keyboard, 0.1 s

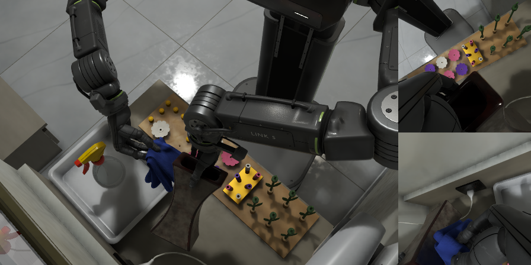R -153 824 296, 85 30 -44, -50 73 -47, 8, tips 11 25 106, 19 45 106, 4 46 107, -11 39 103, -24 40 92. L -53 831 246, -39 68 -62, -31 -73 -61, 56, tips 13 -7 105, 18 -76 105, 4 -75 105, -10 -75 102, -23 -80 90. Base. Camera 1912, -6 92 38, 100 6 0

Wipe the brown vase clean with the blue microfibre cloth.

R> d7 s3 x8 L> a1 x15
